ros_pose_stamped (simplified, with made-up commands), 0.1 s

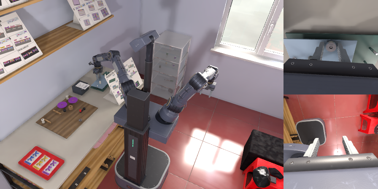R 297 -365 306, 0 0 -100, -1 -100 0, 62. L 335 714 53, 0 0 -100, 100 2 0, 35. Base. Camera -1192 -511 1441, 69 33 -64, 46 -89 4
right_pose: {position: {x: 0.2965, y: -0.3649, z: 0.3060}, orientation: {x: 1.000, y: -0.003, z: 0.001, w: 0.000}}
right_gripper: {position: 0.0621}
left_pose: {position: {x: 0.3354, y: 0.7141, z: 0.0533}, orientation: {x: -0.701, y: -0.713, z: 0.000, w: 0.000}}
left_gripper: {position: 0.0355}
base: {forward: 0.0000, left: 0.0000, turn_left: 0.000}

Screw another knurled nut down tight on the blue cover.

left_pose: {position: {x: 0.3351, y: 0.7137, z: 0.0530}, orientation: {x: -0.500, y: -0.866, z: 0.001, w: 0.000}}
